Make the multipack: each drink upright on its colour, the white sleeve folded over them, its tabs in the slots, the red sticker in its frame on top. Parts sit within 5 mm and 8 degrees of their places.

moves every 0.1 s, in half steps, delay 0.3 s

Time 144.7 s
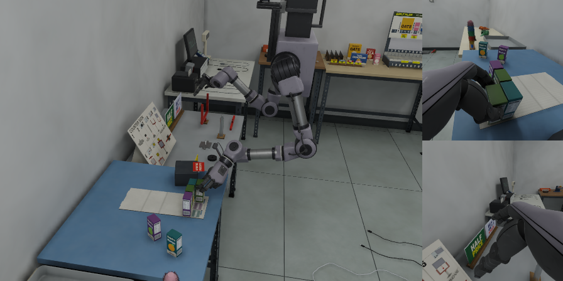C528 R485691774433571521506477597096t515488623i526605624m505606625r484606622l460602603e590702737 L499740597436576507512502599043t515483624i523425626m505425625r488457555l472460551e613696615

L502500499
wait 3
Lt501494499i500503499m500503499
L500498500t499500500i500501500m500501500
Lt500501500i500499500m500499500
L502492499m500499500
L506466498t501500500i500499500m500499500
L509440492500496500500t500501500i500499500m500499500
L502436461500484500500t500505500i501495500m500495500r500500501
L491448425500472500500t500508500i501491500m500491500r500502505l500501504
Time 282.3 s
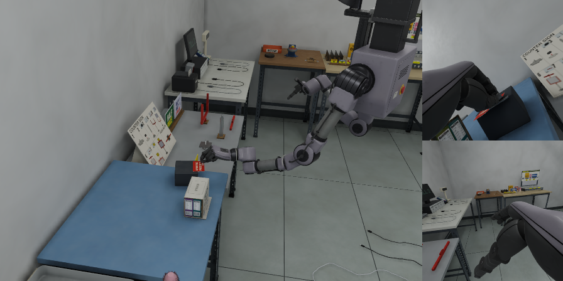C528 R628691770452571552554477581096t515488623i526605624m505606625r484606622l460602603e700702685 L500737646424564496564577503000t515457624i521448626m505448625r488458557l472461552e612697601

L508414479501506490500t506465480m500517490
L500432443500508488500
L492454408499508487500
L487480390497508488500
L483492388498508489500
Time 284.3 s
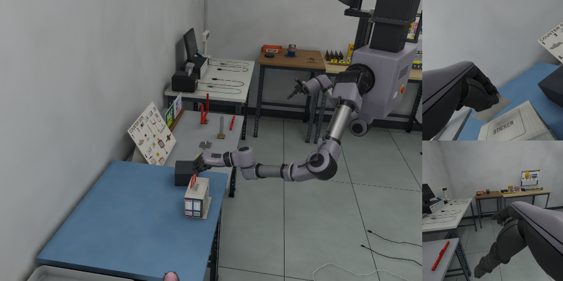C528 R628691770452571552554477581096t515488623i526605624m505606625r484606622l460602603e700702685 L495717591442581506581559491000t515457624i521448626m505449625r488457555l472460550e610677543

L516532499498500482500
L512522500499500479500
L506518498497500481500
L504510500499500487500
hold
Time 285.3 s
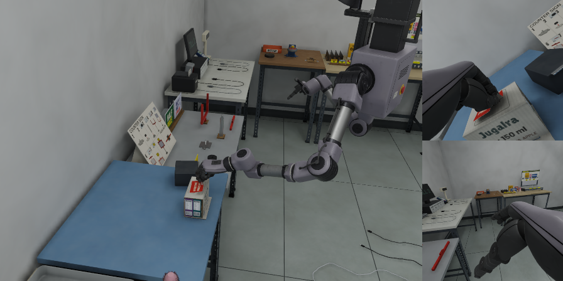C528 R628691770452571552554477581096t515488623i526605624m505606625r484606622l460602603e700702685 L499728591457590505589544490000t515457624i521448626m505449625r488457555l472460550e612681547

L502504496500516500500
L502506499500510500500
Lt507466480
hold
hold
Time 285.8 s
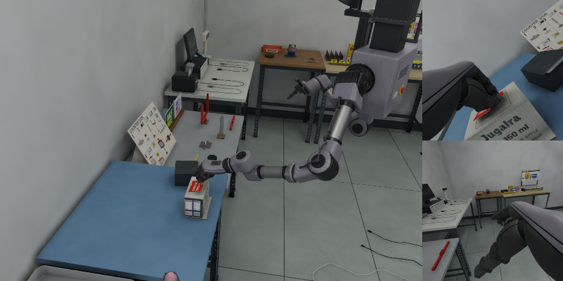C528 R628691770452571552554477581096t515488623i526605624m505606625r484606622l460602603e700702685 L500728590457590510587544480000t515457624i521448626m505449625r488457555l472460550e611677543

L498502501500500496500
L496504500498502489500
L494506502494502480500
L494508502492500472500
L490508504489500464500t507466481i498526486m500516490
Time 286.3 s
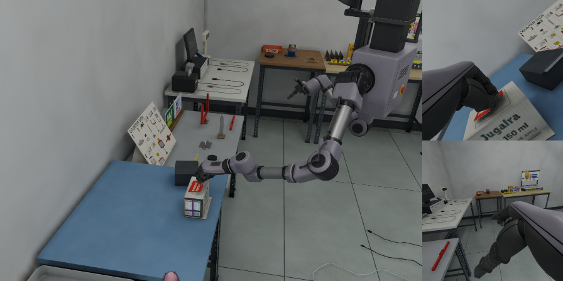C528 R628691770452571552554477581096t515488623i526605624m505606625r484606622l460602603e700702685 L500728590459590510588543478000t515457624i521448626m505449625r488457555l472460550e611677543

L489510502489500460500
L489512502489500457500
L492514503490500461500
L496516500492500469500
L498516501495498477500
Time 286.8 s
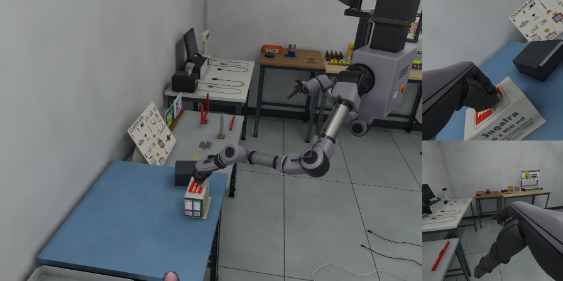C528 R628691770452571552554477581096t515488623i526605624m505606625r484606622l460602603e700702685 L498730591484599504595516475000t515457624i521448626m505448625r488457555l472460550e602676547

L503516501497498488500
hold
hold
Lt502486494i500504499m500501500
Lt496520501i500501500
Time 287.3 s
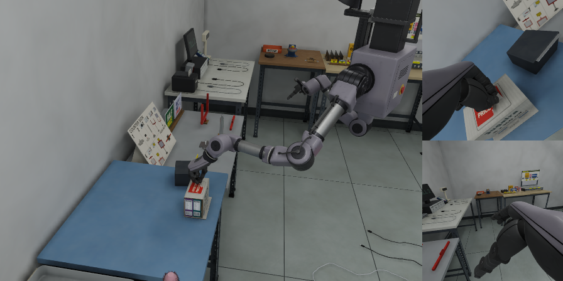C528 R628691770452571552554477581096t515488623i526605624m505606625r484606622l460602603e700702685 L497730591508600497596492474000t515457624i521448626m505448625r488457555l472460550e593676557

Lt495528503i500501500m500501500
Lt494538503
Lt493541501
Lt493540495
Lt495532492i500496501m500499500
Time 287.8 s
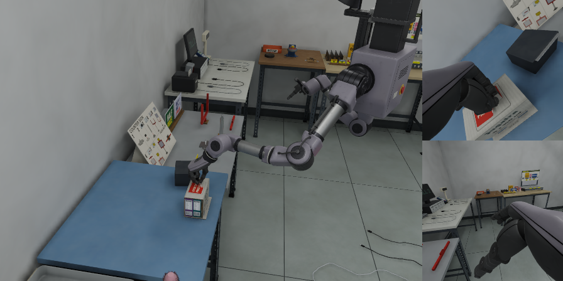C528 R628691770452571552554477581096t515488623i526605624m505606625r484606622l460602603e700702685 L497730592508600498596491474000t513463623i521448626m505448625r488457555l472460550e593676557

Lt498513496
Lt500496501
Lt501490503
Lt501491503
hold
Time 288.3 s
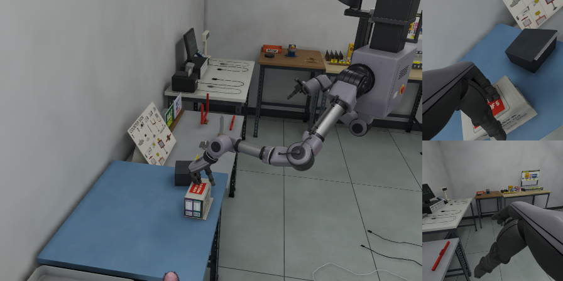C528 R628691770452571552554477581096t515488623i526605624m505606625r484606622l460602603e700702685 L497731592509600498596491474051t505517620i520452625m505449624r488457555l472460550e593677557

L501500497i500496501
L502488496t500501499i500499500m500500501
L504474495500498504500t500503499m500500499
L511464495502494515500t503505499i501493501m500493500r500502504l500501504
L520460494504492526500t506506499i501485502m500485500r500503506l501502505
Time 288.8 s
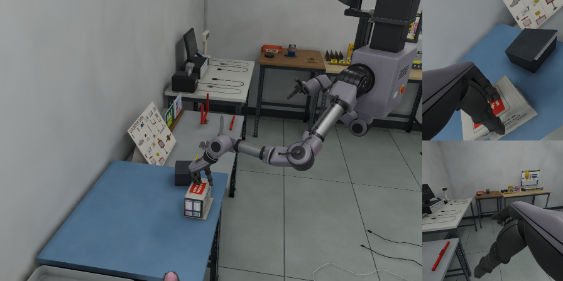C528 R628691770452571552554477581096t515488623i526605624m505606625r484606622l460602603e700702685 L497731592509600498596491474040t506506624i520453625m505449624r488457555l472460550e593677557

L532454494506490536500t507504500i502480503m500480501r500503507l501502506
L536450494508488542500t505502500i501485500m500482501r500501506l500501505
L538448497509488544500i502484500m500485501r500500505
L536452501510490541500t502500500i501486499m500487500l500500502
L527462502509492532500t501499501i501485500m500491500l500500501
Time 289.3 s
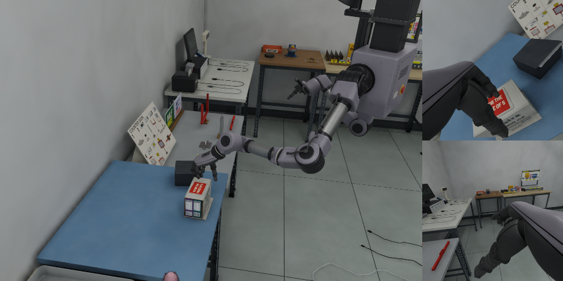C528 R628691770452571551554477581096t515488623i526605624m505606625r484606622l460602603e700702685 L501722590491600500598509480057t512512623i521444626m505435625r489460561l473462555e599670543

L519476500507496522500i501487500
L507488500502498511500t500498501i501491500m500498500l500500501
L503496501t500497501
Lt500497501
Lt500498501
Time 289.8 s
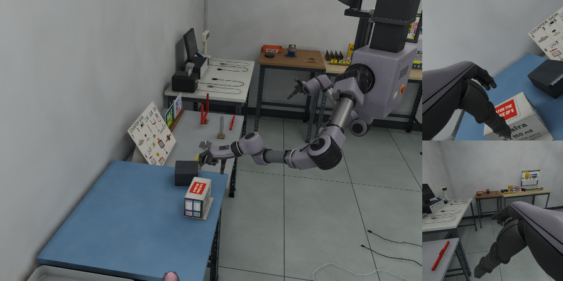C528 R628691770452571552554477581096t515488623i526605624m505606625r484606622l460602603e700702685 L508710590459591504591541490079t515512623i523420626m505417625r489460566l473462559e605655528

Lt500497501
hold
Lt500497500
Lt500497500
Lt500497500
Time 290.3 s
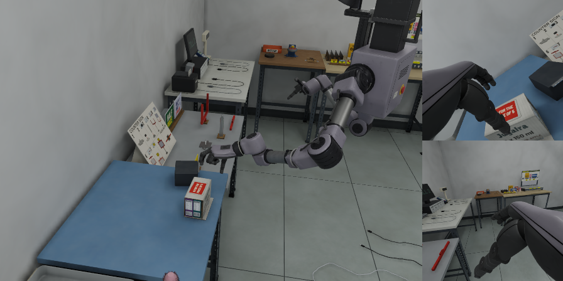C528 R628691770452571552554477581096t515488623i526605624m505606625r484606622l460602603e700702685 L508710590458591504590542490077t515508624i524416626m505416625r489460566l473462560e605654528

Lt500498500
Lt500498500
Lt500497500
hold
Lt500497500
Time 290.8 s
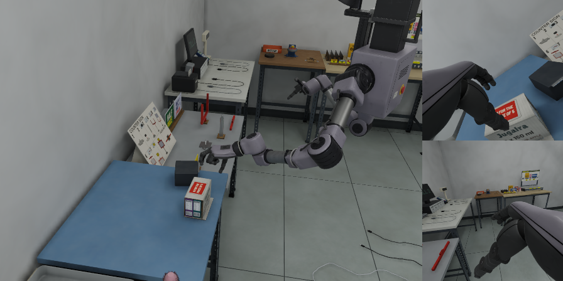C528 R628691770452571552554477581096t515488623i526605624m505606625r484606622l460602603e700702685 L508710590458591504590542490073t515503625i524416626m505416625r489460566l473462560e605654528

Lt500497500
hold
Lt500497500
hold
Lt499497500
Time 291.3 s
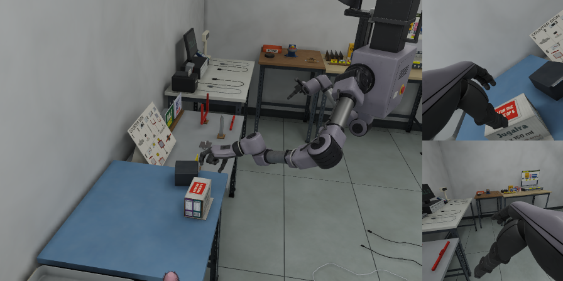C528 R628691770452571552554477581096t515488623i526605624m505606625r484606622l460602603e700702685 L508710590458591504590542490068t515499625i524416626m505416625r489460566l473462560e605654528

Lt499497500
Lt500497500
Lt500497500
Lt500497500
Lt500497500
done
